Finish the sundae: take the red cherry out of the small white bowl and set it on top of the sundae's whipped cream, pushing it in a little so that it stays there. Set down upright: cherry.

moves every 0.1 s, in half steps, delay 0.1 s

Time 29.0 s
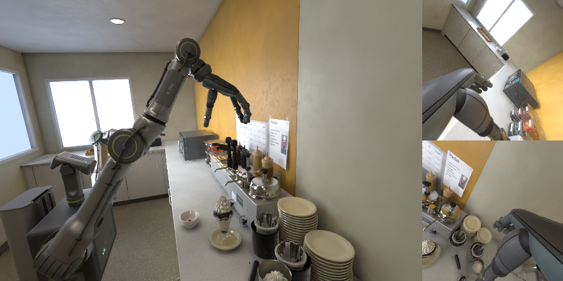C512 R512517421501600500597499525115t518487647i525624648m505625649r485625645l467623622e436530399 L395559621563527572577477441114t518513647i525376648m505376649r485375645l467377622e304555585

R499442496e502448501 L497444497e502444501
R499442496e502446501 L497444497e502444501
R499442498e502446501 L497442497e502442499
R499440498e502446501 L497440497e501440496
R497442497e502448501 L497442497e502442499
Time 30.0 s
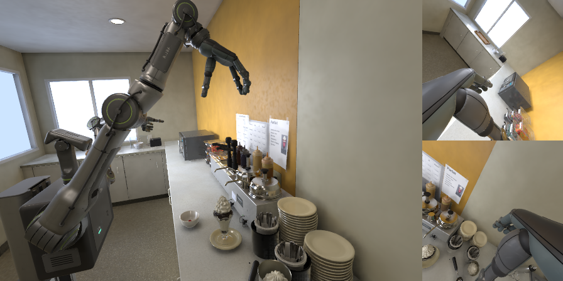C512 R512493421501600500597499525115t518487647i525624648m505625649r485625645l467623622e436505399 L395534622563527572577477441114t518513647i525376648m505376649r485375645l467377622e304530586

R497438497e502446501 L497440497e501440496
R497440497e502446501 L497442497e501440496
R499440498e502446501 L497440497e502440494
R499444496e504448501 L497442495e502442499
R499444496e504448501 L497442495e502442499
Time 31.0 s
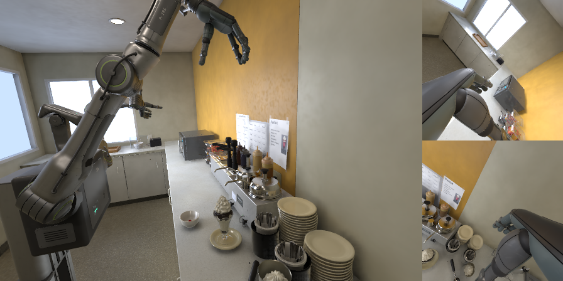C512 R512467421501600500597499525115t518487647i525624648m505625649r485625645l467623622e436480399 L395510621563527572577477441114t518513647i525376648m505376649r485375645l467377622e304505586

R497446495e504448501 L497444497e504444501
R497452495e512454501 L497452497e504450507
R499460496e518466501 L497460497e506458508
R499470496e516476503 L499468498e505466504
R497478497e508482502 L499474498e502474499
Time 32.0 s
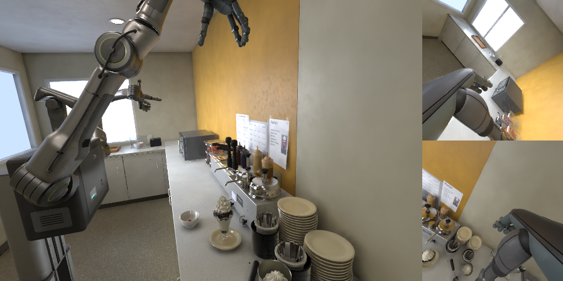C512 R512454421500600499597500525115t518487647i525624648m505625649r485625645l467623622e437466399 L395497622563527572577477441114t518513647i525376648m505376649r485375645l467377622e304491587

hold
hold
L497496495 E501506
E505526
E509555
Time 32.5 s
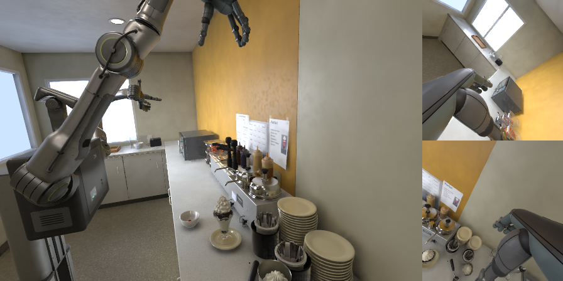C512 R513454421500600499597500525115t518487647i525624648m505625649r485625645l467623622e438466399 L395497622563527572577477441114t518513647i525376648m505376649r485375645l467377622e304491587

E513577
E514580
E511560
hold
hold
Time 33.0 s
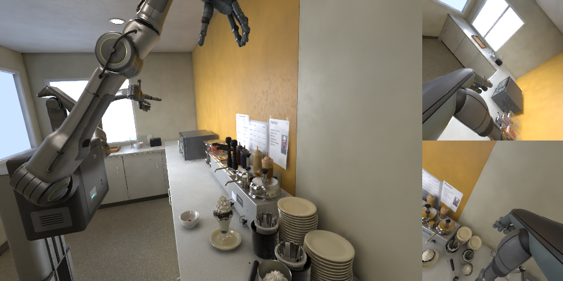C512 R513454421500600499597500525115t518487647i525624648m505625649r485625645l467623622e438466399 L395497621563527572577477441114t518513647i525376648m505376649r485375645l467377622e304491587

hold
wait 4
Li499500500m500503500
Li497500500m500523497r500515501l500504502
Li495500500m501556479r500546492l503532508
Li495500500m502564451r502571461l507566492
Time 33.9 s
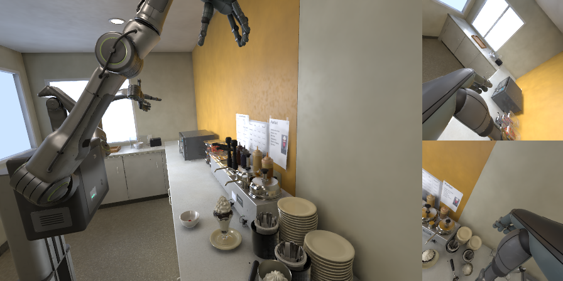C512 R513454421500600499597500525115t518487647i525624648m505625649r485625645l467623622e438466399 L395497621563527572577477441114t518513647i524376648m505384649r485379645l467378623e304491587

Li496500500m502542447r503557441l508569457
Lm502515464r503526450l505539445
Lr501504477l501508461
Lr500500494l500498488
L497498497t500499500i500501500m500500499r500499495l500499495
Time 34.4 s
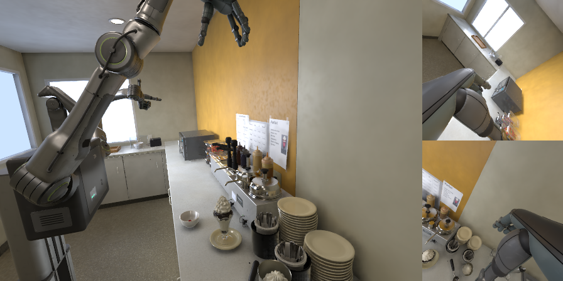C512 R513454421500600499597500525115t518487647i525624648m505625649r485625645l467623622e438466399 L395497621563527572577477441082t518513647i518378649m507448590r488453584l475455576e304491587

L502512494495502496500t500496501i500504501
L510530491488504491500t500493501i500506500
L518556485478504484500t500491501i500506499r500500499
L527576480472506479500t500490500i500507499
L530590477464506476500t500490500i500508500
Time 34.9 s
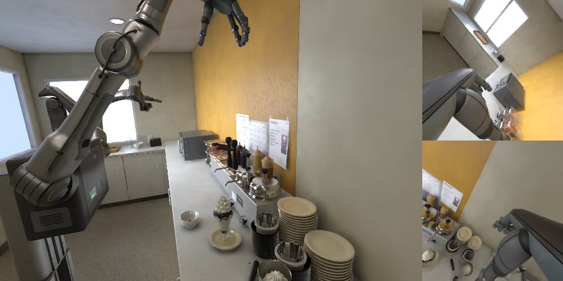C512 R512454421500600500597500525115t518487647i525624648m505625649r485625645l467623622e438466399 L397501620566528570575469441070t518505648i518387650m508448589r488452579l474454571e305493590

L531596473462504475500t500490500i500509500
L532598471460502475500t500489500i500510500
L533598467460500477500t500489500i500510500
L532596465459500478500t500490500i500510500e548586560
L533594461458500480500t500490500i500511500e546580553
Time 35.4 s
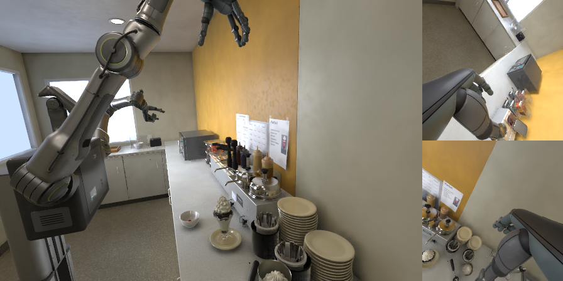C512 R513454421500600499597500525115t518487647i525624648m505625649r485625645l467623622e438466399 L405523615573533559565441452046t518488648i518402649m508448589r488452579l474454571e311506601

L537594458458498480500t500490500i500511500e535560538
L537594458458496482500t500490500i500511500e518526515
L531594456455494483500t500490500i500506500e516526514
L531590452455494483500t500490500i500506500e530556528
L531588450456494486500t500497499i500507499m500500499r500500499e550596544
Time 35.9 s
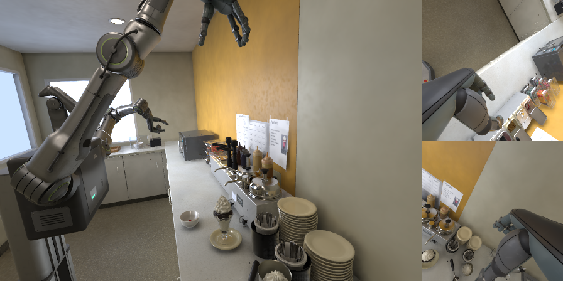C512 R513454421500600499597500525115t518487647i525624648m505625649r485625645l467623622e438466399 L414545606577539550555420476022t518473648i518418650m508448589r488452579l474454571e318517608

Re499500502 L533586450456494486500i500502500m499500500e560612545
R498502499 L534586449455492488500t499499500i499501500m499500500
L533584446455490488500t500493499i500507498m500500499l501499499
L530582441457490490500t501485496i502516495m501500496r500500497l501499497
Re506504502 L532580437456490492500t500500501i500499500m500500501r500500501l501500500
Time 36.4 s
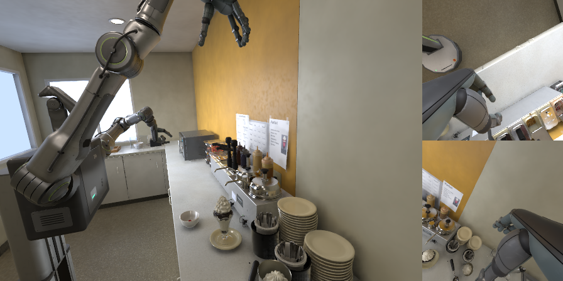C512 R513455422500600499597500525115t518487647i525624648m505625649r485625645l467623622e437465399 L422565595579546541547412508013t518467648i518424649m507448588r488452578l474454571e329537616

L533580433456488492500i499492502m500500502r500500501l500500501
L535580434455488494500t499507502
L534582430455486496500t500502500
L533580427456486497500
L532578424456484499500
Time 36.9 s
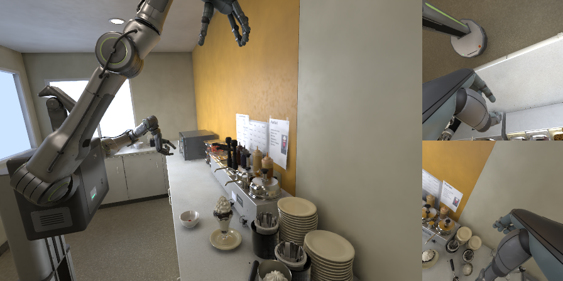C512 R513454421500600500597500525115t518487647i525624648m505625649r485625645l467623622e438466399 L430583581578554531539418542013t518466648i518423649m508448588r488452578l475453571e342563618

L533578423458484499500
L534576419457482501500
L535576417457482501500
L534576414458480504500
L534576412459480506500
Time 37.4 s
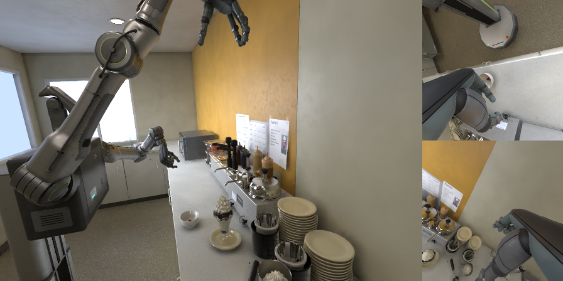C512 R513454421500600499597500525115t518487647i525624648m505625649r485625645l467623622e437466399 L438601564575562522532437571013t518466648i518423649m508448588r488452578l475453571e356594611

L532574412460478509500
L533572410460476509500
L531572409462476511500
L531572409464474512500
L531572411465474515500
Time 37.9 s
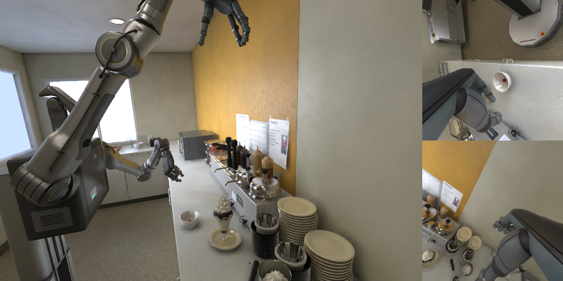C512 R513454421500600499597500525115t518487647i525624648m505625649r485625645l467623622e437465399 L446621543566574513519466592013t518466648i518423649m508448588r488452578l475453571e370630585

L530572413469472516500
L528572417470470519500
L528572419473470522500
L525570426477470523500
L522568434481472523500
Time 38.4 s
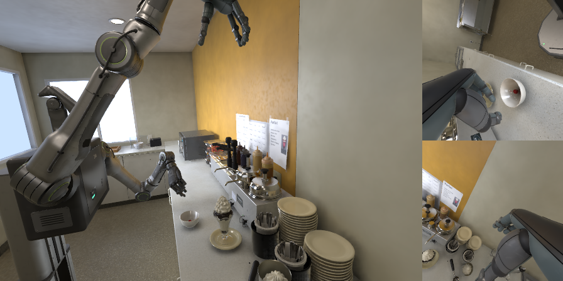C512 R513454421500600499597500525115t518487647i525624648m505625649r485625645l467623622e437465399 L452636526554584508502489599013t518466648i518423649m508448588r488452578l475453571e374647560

L518560445485474522500
L514554456490478522500
L510544467493482519500
L506536477496486516500
L503522486498490510500
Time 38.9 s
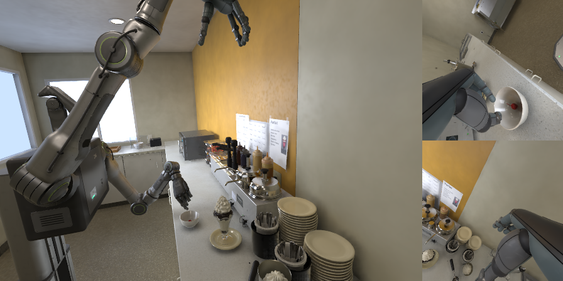C512 R513454421500600500597500525115t518487647i525624648m505625649r485625645l467623622e437465399 L455650514537593507485499599013t518466648i518423649m508448588r488452578l475453571e376655537

L500510494
hold
hold
L498498499
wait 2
L498496499
hold
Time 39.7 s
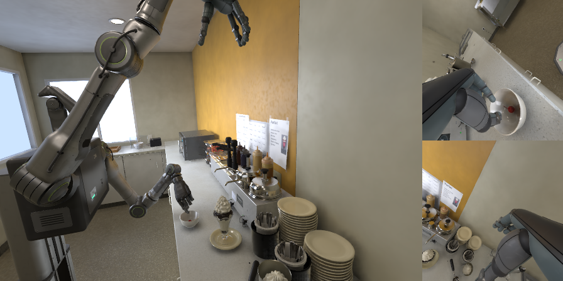C512 R513454421500600500597500525115t518487647i525624648m505625649r485625645l467623622e437465399 L456653513533594508480499598013t518466648i518423649m508448588r488452578l475453571e376656533

hold
hold
L507512498
L516526497499500502500
L516542497499498504500
L510548497499498504500
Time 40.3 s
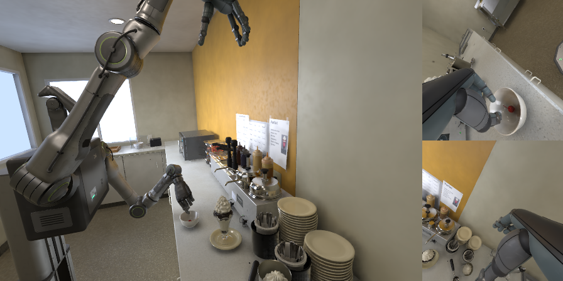C512 R513454421500600500597500525115t518487647i525624648m505625649r485625645l467623622e437465399 L457655512532594508480499598013t518466648i518423649m508448588r488452578l475453571e376657532

L503550499
L498548499
L498544499500500500500
L498538499
L498532499
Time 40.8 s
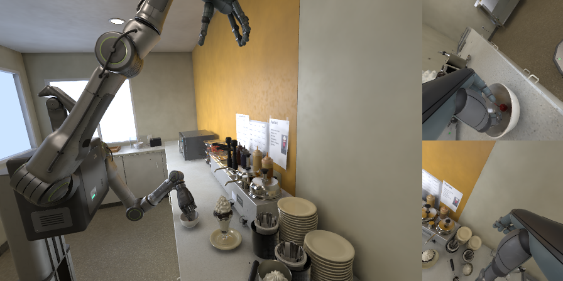C512 R513454421500600500597500525115t518487647i525624648m505625649r485625645l467623622e437465399 L458666512530595507480499598013t518466648i518423649m508448588r488452578l475453571e372659528

L498526499
L498518499
L498514499
hold
hold
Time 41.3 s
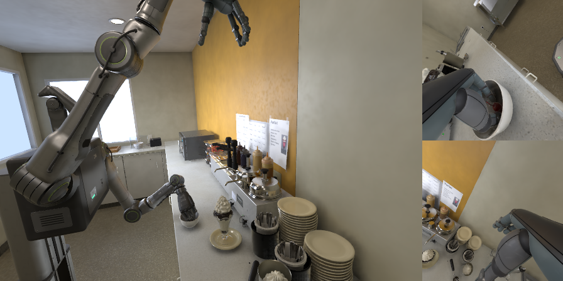C512 R513454421500600500597500525115t518487647i525624648m505625649r485625645l467623622e437465399 L459672512530595507480499598013t518466648i518423649m508448588r488452578l475453571e370660526

hold
Lt500497500i500502500
Lt500495500i500504500
Li500504500
Lt500496500i500504500
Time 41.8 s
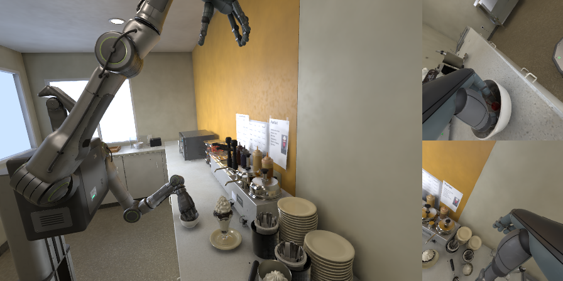C512 R513454421500600500597500525115t518487647i525624648m505625649r485625645l467623622e437465399 L459672512530595507480499598009t518464648i518425649m508448588r488452578l475453571e370660526

Lt500499500i500502500
Lt500497499i500503499m500500497r500500498l500500498
Lm500500496r500500497l500500497
Lt501495499i501505499m500500496r500500496
Lm500500496l501499497
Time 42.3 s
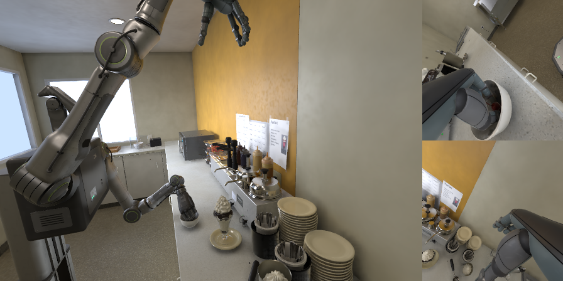C512 R513454421500600500597500525115t518487647i525624648m505625649r485625645l467623622e437465399 L459672512530595507480499598007t518462648i518427649m508448586r488452577l474453569e370660526

Lr500499497
Li500503499m500500498
hold
L497488501
L497470501
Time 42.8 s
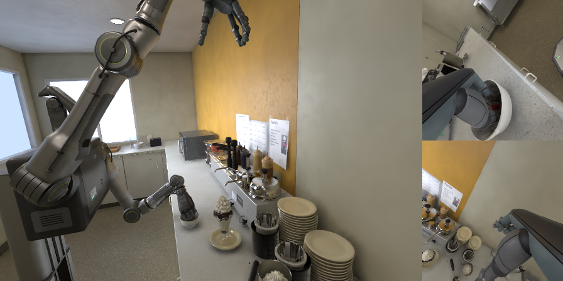C512 R513454421500600500597500525115t518487647i525624648m505625649r485625645l467623622e437465399 L459672512530595507480499598007t518462648i518427649m508448582r488451573l475452566e370660526

L498442499
L501418498499500497500
L507396494497502497500
L513382488494504493500
L522376480492504493500
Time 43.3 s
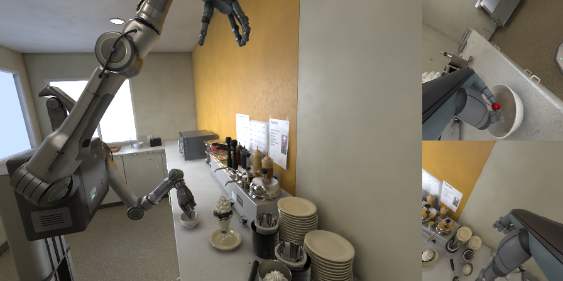C512 R513454421500600500597500525115t518487647i525624648m505625649r485625645l467623622e437465399 L459660512532595507480500598007t518462648i518427649m508448582r488451573l475452566e375657530

L531378473490506492500
L541382464490508492500
L547386458490510492500
L556392452490510492500
L562398446491512495500
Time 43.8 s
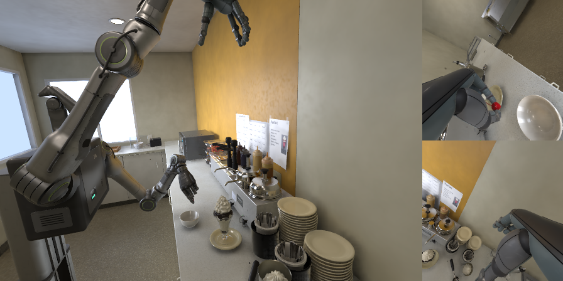C512 R513454421500600500597500525115t518487647i525624648m505625649r485625645l467623622e437465399 L467633505537593499485507599007t518462648i518427649m508448582r488451573l475452566e394647536

L569406440495512496500
L573412435499512497500
L577420430502510501500
L579430429504510501500
L579442429508508503500
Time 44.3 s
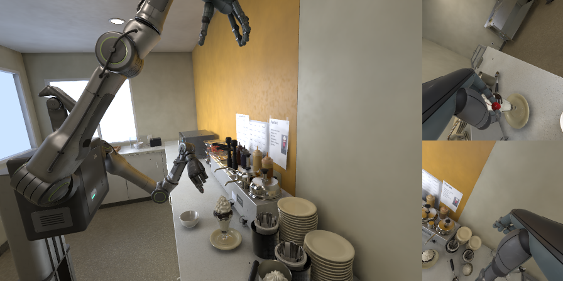C512 R513454421500600500597500525115t518487647i525624648m505625649r485625645l467623622e437465399 L483613492538592493494510599007t518462648i518427649m508448582r488451573l475452566e416631529

L577454430509506503500
L570466436511506504500
L561478444511504504500
L551488453509502503500
L542494460508500503500
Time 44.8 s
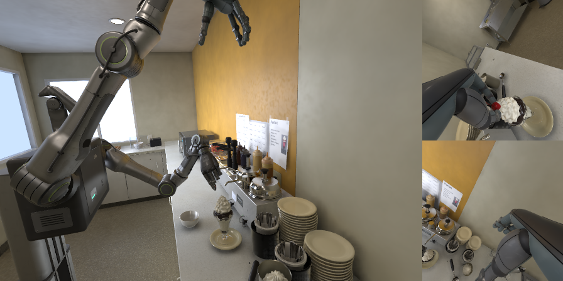C512 R513454420500600500597500525115t518487647i525624648m505625649r485625645l467623622e437465399 L499604478534594497499503600007t518462648i518427649m508448582r488451573l475452566e431614515

L531498475506500500500
L516498487504500500500
hold
hold
hold
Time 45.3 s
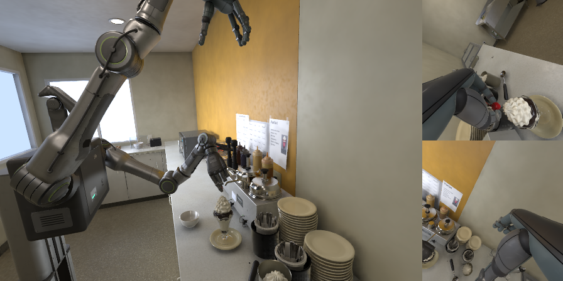C512 R513454420500600500597500525115t518487647i525624648m505625649r485625645l467623622e437465399 L506603472532595502499499600007t518462648i518427649m508448582r488451573l475452566e435608510

hold
hold
L494500504
hold
hold
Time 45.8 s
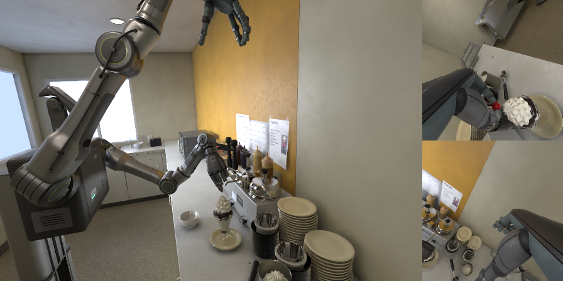C512 R513454420500600500597500525115t518487647i525624648m505625649r485625645l467623622e437465399 L506604472532595502499499600007t518462648i518427649m508448582r488451573l475452566e435608510

hold
hold
L500506500501500503500
L503516499502500505500
L503522499502500505500
L500522500502500505500
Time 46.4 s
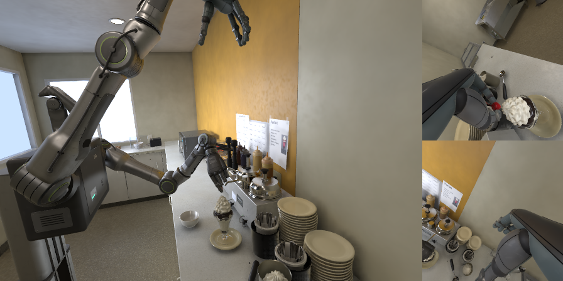C512 R513454420500600500597500525115t518487647i525624648m505625649r485625645l467623622e437465399 L506605472531595502499498600007t518462648i518427649m508448582r488451573l475452566e435609509

L498520499
L497518501
L497516501
L497514501
L496512500
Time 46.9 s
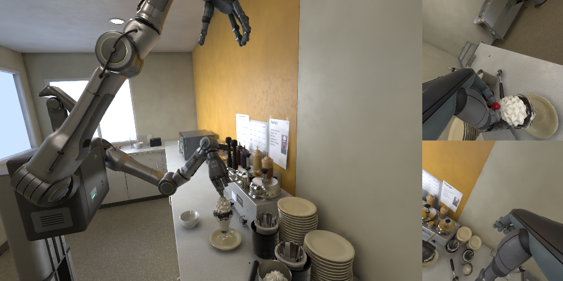C512 R513454420500600500597500525115t518487647i525624648m505625649r485625645l467623622e437465399 L506610472529596503499497600007t518462648i518427649m508448582r488451573l475452566e434610508

L496510500
L497508501t500495499m500500499l500500499
L497506501
hold
hold
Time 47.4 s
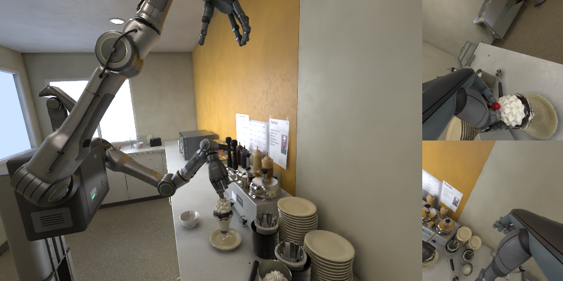C512 R513454420500600500597500525115t518487647i525624648m505625649r485625645l467623622e437465399 L506612472529596503499497600006t518461648i518427649m508448581r488451572l475452565e433612508

hold
hold
L497496501
L497494501t500497499
Lt500499500i500501500
Lt500501500i500499500
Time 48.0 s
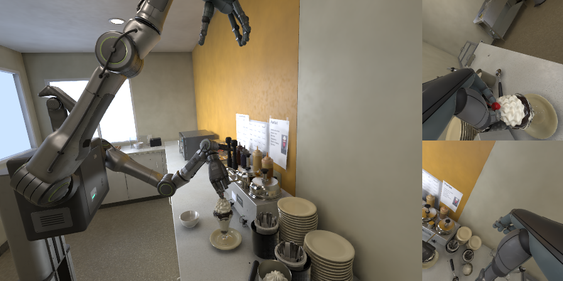C512 R513454420500600500597500525115t518487647i525624648m505625649r485625645l467623622e437465399 L506612472529596503499497600007t518462648i518427649m508448581r488451572l475452565e433612508

hold
Lt500501500i500499500
Li499498500
Lt500503500i499497500
Lt500506500i499494500m500500502r500500502l500501502
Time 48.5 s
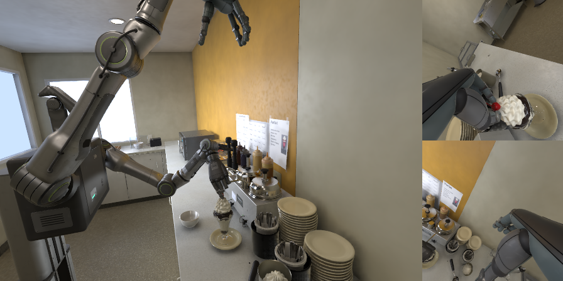C512 R513454420500600500597500525115t518487647i525624648m505625649r485625645l467623622e437465399 L506612472529596503499497600009t517464648i518425649m508448581r488451572l475452565e433612508

Li500495500m500500503l500501503
Lr500501503l501501503
Lm500500503r500500502l500500502
Lt501500500r500500502l500500502
L496494500m499500503r500500503l500500502
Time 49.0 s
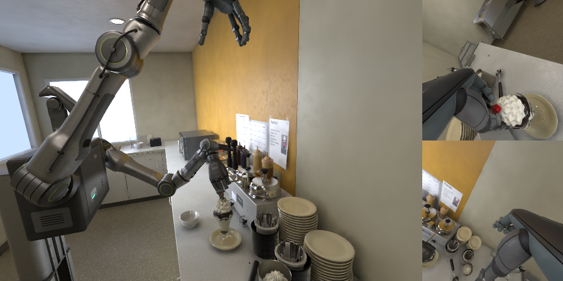C512 R513454420500600500597500525115t518487647i525624648m505625649r485625645l467623622e437465399 L506612472529596503499497600018t517469648i518420649m508448585r489452576l474453569e433612508

L496480500
L495460502498500499500t500501500i500499500m500500502
L489434502492500497500t500504500i500496500
L479418505486500497500t500508500i500493500m500500501
L461420507477500494500t500510500i500490500
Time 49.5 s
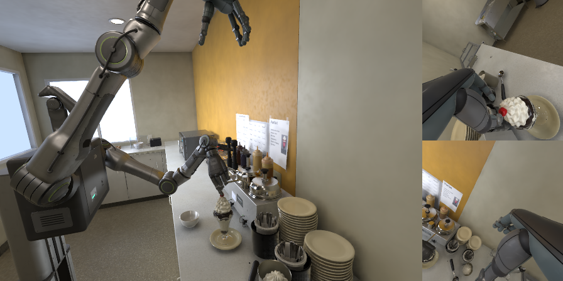C512 R513454420500600500597500525115t518487647i525624648m505625649r485625645l467623622e437465399 L506605472530595501499499600022t518472648i518417649m508448588r489452578l474453570e435609509

L443432509470500493500t500510500i500490500
L431450509470500493500
L427464507476500495500
L430476504484500496500
L440484501492500499500
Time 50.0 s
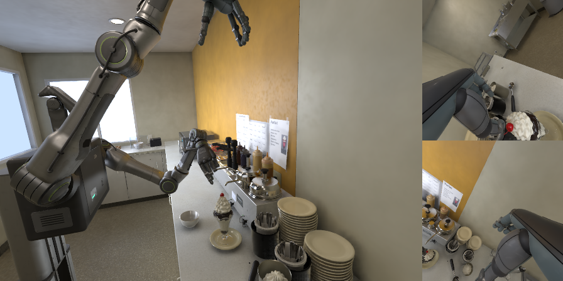C512 R513454421500600500597500525115t518487647i525624648m505625649r485625645l467623622e437465399 L494592473535592483499518598038t518483648i518406649m507448588r489452578l474453570e433612518

L460492500
hold
hold
hold
L497498501
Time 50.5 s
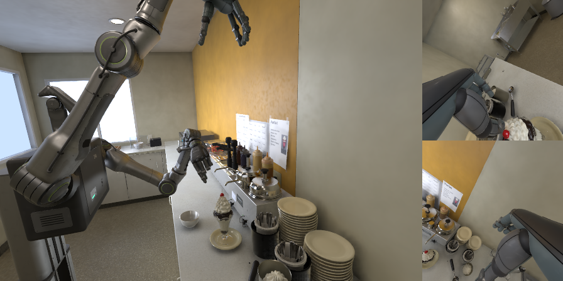C512 R513454420500600500597500525115t518487647i525624648m505625649r485625645l467623622e437465399 L488591472535592481500520598038t518483648i518406649m507448588r489452578l474453570e431615519

hold
hold
hold
hold
hold
